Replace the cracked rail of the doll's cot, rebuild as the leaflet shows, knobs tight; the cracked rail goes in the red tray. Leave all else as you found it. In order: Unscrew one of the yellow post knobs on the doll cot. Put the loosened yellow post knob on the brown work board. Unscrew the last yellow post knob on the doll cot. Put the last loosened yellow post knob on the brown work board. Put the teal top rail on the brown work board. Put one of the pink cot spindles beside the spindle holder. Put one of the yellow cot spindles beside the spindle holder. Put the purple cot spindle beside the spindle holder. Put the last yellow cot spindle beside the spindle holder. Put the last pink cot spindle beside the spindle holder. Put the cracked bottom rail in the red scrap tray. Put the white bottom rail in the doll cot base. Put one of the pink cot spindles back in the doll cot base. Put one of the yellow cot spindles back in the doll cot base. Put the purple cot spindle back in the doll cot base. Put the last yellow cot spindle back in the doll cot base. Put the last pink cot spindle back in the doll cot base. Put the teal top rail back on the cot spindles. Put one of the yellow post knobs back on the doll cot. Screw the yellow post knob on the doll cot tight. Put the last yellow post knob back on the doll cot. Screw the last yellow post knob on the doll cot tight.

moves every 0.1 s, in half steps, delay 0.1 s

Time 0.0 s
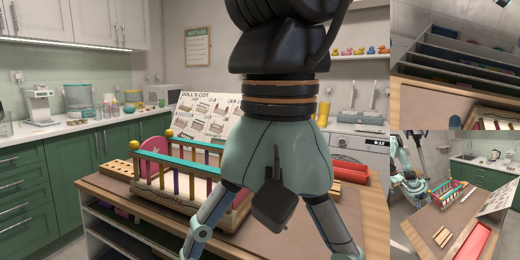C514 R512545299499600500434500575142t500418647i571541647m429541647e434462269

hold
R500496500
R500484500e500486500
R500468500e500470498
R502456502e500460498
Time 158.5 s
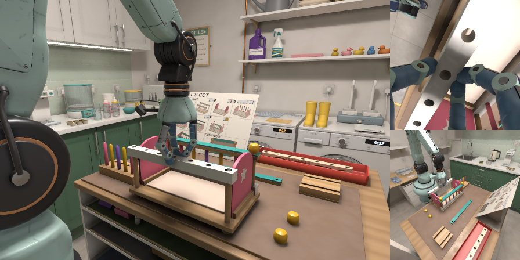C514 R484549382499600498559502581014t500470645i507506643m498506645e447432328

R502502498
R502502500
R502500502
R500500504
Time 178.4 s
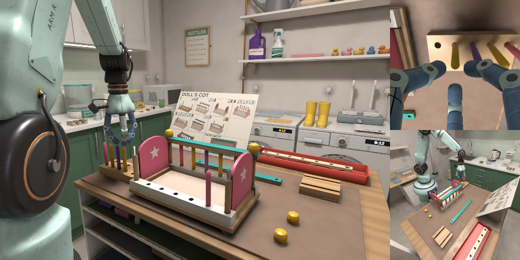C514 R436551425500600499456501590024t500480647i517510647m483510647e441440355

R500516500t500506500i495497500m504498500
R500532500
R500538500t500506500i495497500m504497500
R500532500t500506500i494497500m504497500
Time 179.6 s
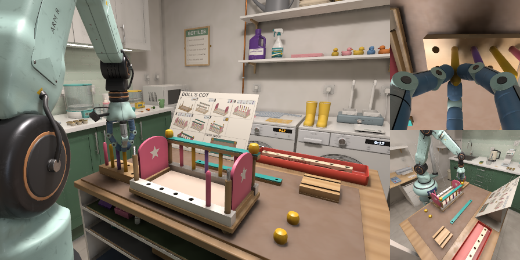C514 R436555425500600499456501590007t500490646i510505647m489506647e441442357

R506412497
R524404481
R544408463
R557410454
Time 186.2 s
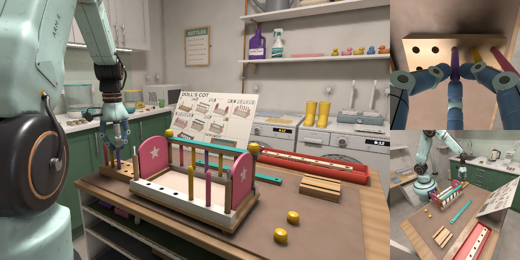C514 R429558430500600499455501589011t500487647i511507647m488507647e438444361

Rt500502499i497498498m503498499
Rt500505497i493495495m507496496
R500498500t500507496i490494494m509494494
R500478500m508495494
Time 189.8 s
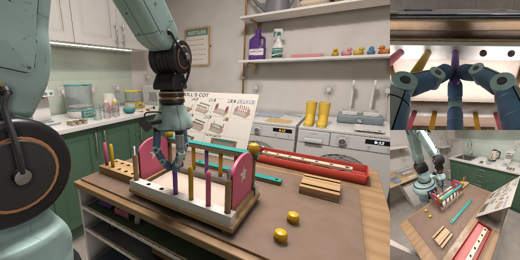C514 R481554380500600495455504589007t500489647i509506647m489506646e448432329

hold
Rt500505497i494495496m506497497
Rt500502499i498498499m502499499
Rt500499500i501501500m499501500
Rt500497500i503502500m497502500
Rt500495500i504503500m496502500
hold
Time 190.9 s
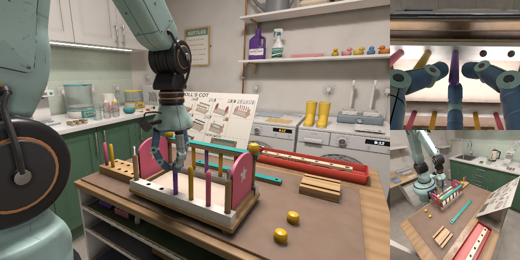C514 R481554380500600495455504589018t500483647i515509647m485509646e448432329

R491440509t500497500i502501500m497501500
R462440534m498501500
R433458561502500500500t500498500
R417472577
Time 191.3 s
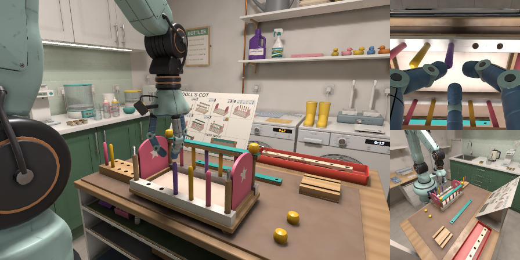C514 R478544383500600496455504589022t500480647i516509647m483509646e444431324

R413480581502500502500
R411486581
R411492581
R411506581504502502500
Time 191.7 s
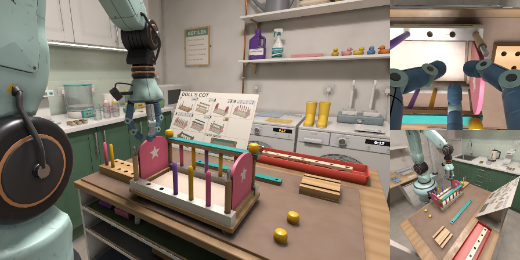C514 R460539400501600496455504589024t500480647i517510647m483510646e444432329

R410520583
R413528581504500502500
R413532579
R413534579
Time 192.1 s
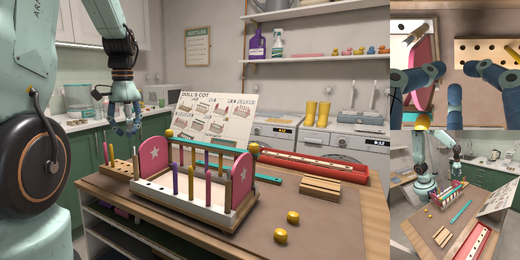C514 R442541417501600498456502590024t500480647i517510647m483510646e443436344

R417534575504500502500
R435534559
R457530540
R478518520
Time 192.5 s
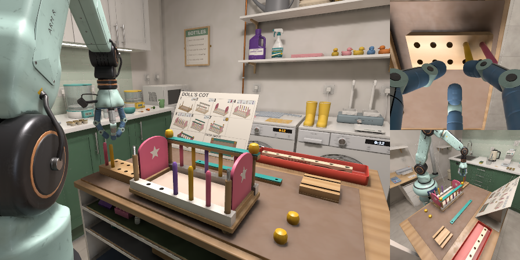C514 R425548432500600499456501590024t500480647i517510647m483510646e437443359

hold
hold
hold
R502518500t500505500i495497500m504498500
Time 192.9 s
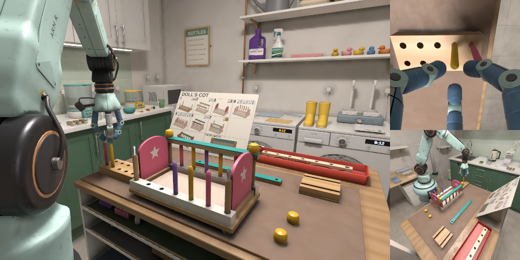C514 R422550435500600499456501590024t500480647i517510647m483510646e436444362

R502534502
R500538502t500505500i495497499m504498500
R500532500t500505500i494497499m504498500
R500518500t500505500i495497500m504498500
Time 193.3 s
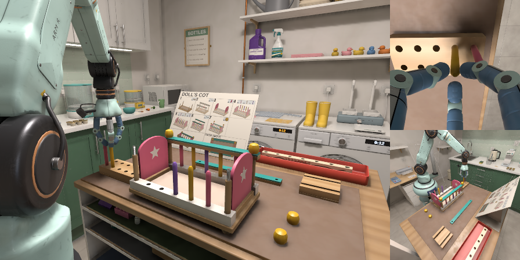C514 R422556435500600499456501590014t500485647i513507647m486508646e435446364

Rt500505500i496498500m504498500
Rt500502498i498499498m503498498
Rt500505497i493496495m507496496
R500498500t500506496i491495494m509495494
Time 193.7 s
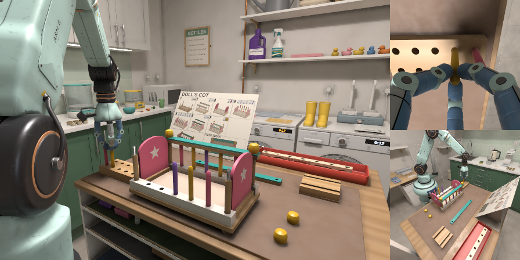C514 R422558435500600499456500590009t500488647i510506647m488507647e435447365

R500480498m508495495
R500456498i492496496
R500432498
R504420496
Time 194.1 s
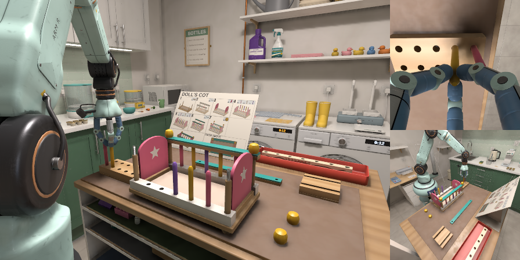C514 R422554435500600500456500590007t500489646i509505646m489507646e436445363

R526416481
R553422462
R568432447
R575438442
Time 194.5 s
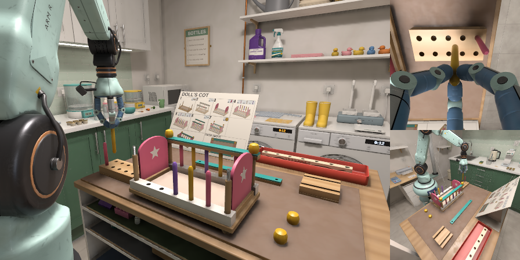C514 R428536430500600500456500590007t500489646i509505646m489506646e439439352

R579442440
R579444440
R579442440498500498500
R577448438
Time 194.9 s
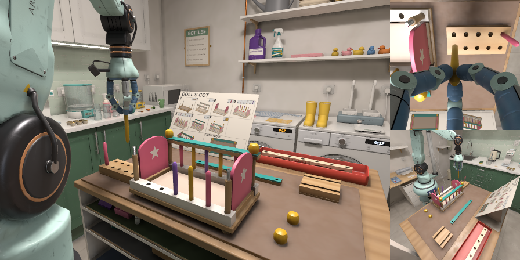C514 R444523418499600500456499590007t500489646i509505646m489506646e443433336

R573482436
R568522433
R557558436
R547580439
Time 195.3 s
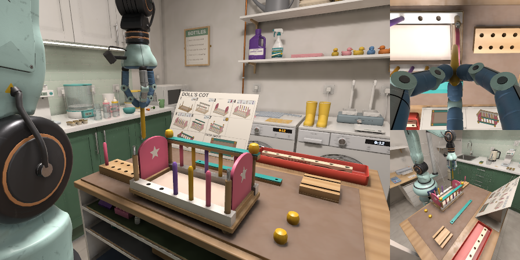C514 R460519404499600500456500590007t500489646i509505646m489506646e443431323

R541590442
R536588446
R529572455
R522552466
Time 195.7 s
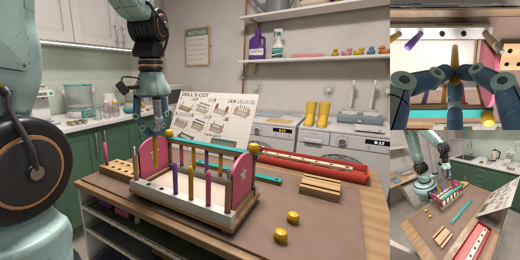C514 R469537391499600500456500590007t500489646i509505646m489506646e443431322

R512528481
hold
hold
hold
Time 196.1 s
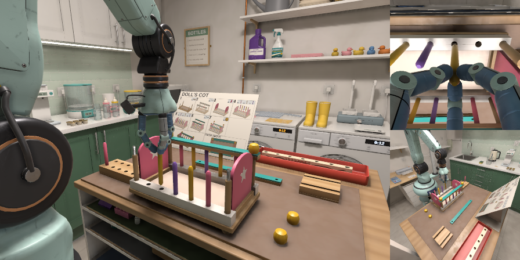C514 R472545386499600500456500590007t500489646i509505646m489506646e444431323

R500510498502500498500
R500520496502500496500
R500526498
R500528500
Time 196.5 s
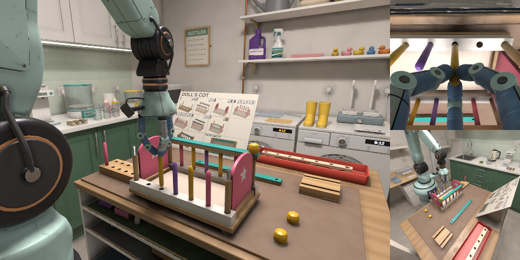C514 R472547386501600500456500590007t500489646i509505646m489506646e444431323

R500530500
R498528500
R498516500
R500506500
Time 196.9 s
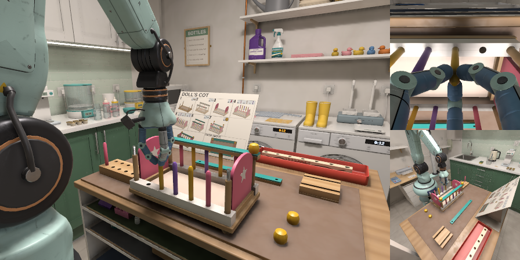C514 R472553386501600500456500590007t500489646i509505646m489506646e446432327

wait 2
Rt500504498i494497496m506497497
Rt500501499i498499499m502499499
Rt500499500i501501500m499500500
Rt500497500i503502500m497502500
Rt500495500i504503500m496502500
hold
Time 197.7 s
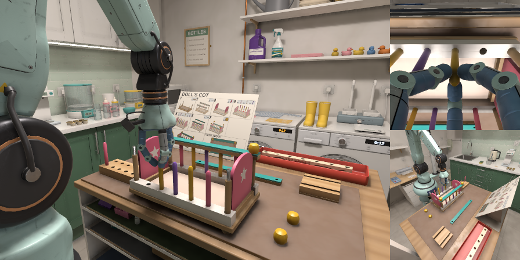C514 R472554386501600501456500590011t500487646i511506646m487507646e446432328

Rt500497500i504502500
Rt500498500
R500494500
R498468502
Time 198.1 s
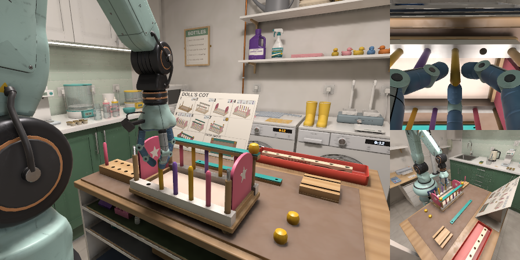C514 R472554386501600501456500590019t500482646i515509646m484509646e446432328

R493442507t500498500i502501500m499501500
R466440531
R440454556
R424468572500498502500i501500501
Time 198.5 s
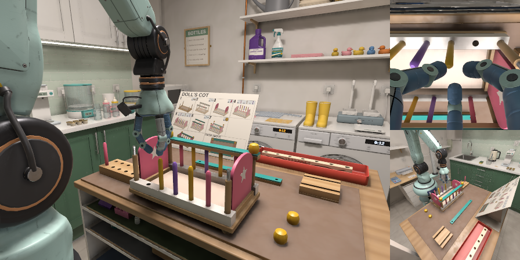C514 R468544389502600501456500590023t500480646i517510646m483509646e443431323

R417480577
R415496579
R415508579500500502500
R415518579
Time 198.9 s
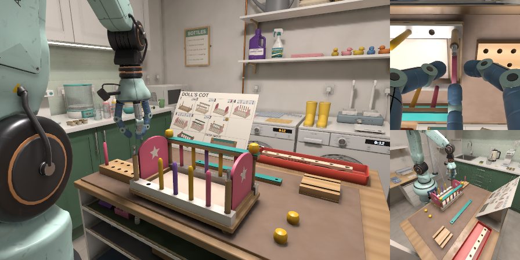C514 R452539405502600500455500589024t500480646i518510647m483510646e444432331

R415524579500500504500
R417526577
R417526577
R417526577
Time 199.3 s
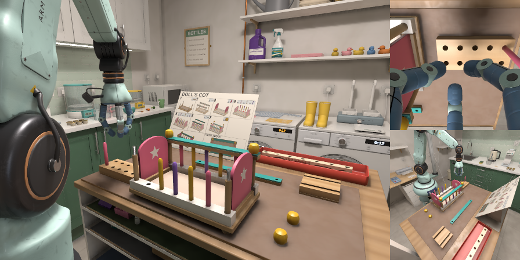C514 R433543422501600499455501590024t500480646i518510647m483510646e440437348

R419526574
R439528558
R460526538
R480516520
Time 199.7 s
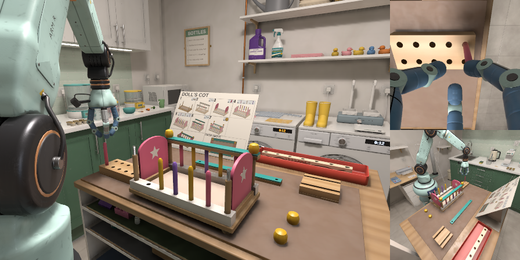C514 R417548437501600499455501589024t500480646i518510647m483510646e434445363

hold
R500502500
hold
R500504500t500504501i495498500m504498501
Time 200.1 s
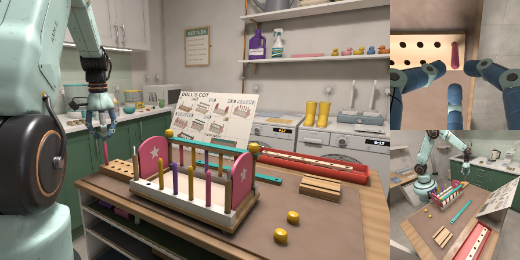C514 R415550439500600500455500590024t500480646i518510647m483510646e432447366

R500518500
R502532502t500505500i495497500m504497500
R502536502t500506500i495497500m506497500
R500530500t500506500i495497500m505497500
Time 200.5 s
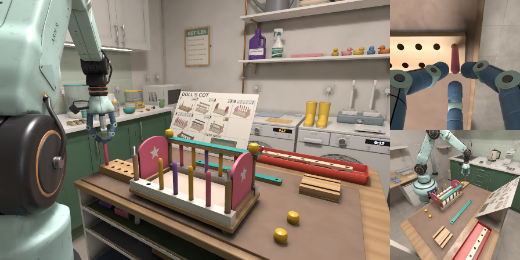C514 R415554440500600500455500589015t500484647i513508647m486508647e432448367

R500518500t500505500i495497500m505497500
Rt500502499i496498498m504498498
R500502500t500505497i492495495m508496495
Rt500507496i490494493m510494493
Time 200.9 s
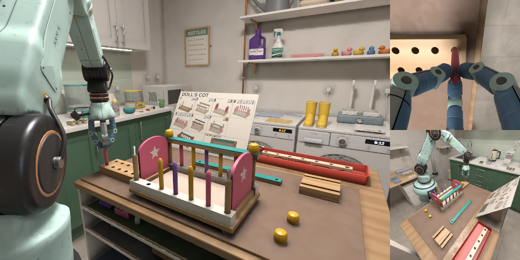C514 R415558440500600500455500589009t500488647i511506648m489506648e432449369

R500496500m509495494
R500478500
R500456498t500506497i491495495
R500432498
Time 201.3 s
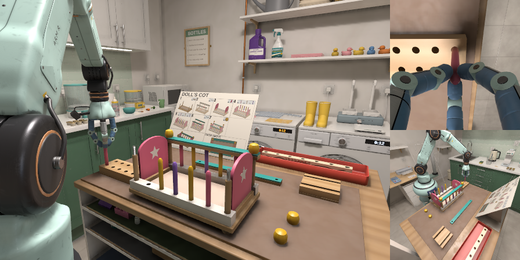C514 R415556440500600500455500589007t500489647i510506647m490506647e432449368

R505416494
R531420475
R559430454
R577442442
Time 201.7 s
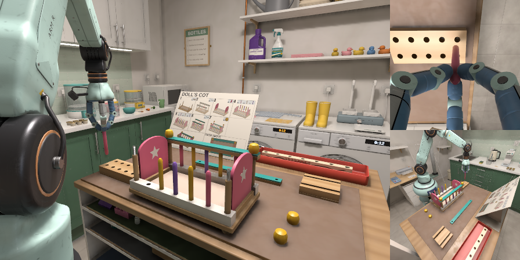C514 R418540437500600500455500589007t500489647i510506647m490506646e434443360

R582448435
R582452435
R584450435
R584452435
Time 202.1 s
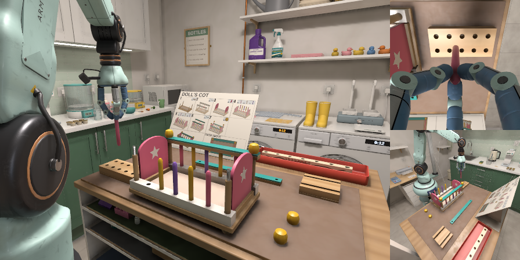C514 R435529424500600501455499589007t500488647i510506647m490506646e441435343

R586452433
R582460431
R578476428
R560520428
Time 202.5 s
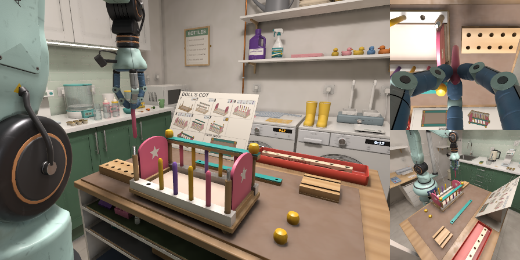C514 R452519409499600501455499589007t500488647i510506647m490506646e443432327

R537566434
R520594450
R510602465m509496496
R506588483
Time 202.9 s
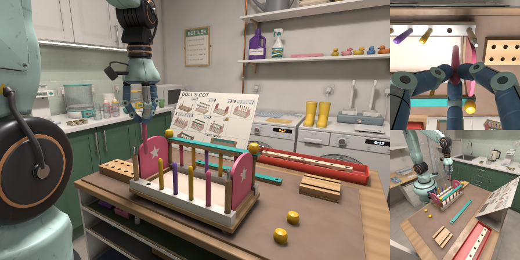C514 R461530395499600500455499589007t500488647i510506647m490506646e442431320

R503566494
R500534500
R498510500
hold
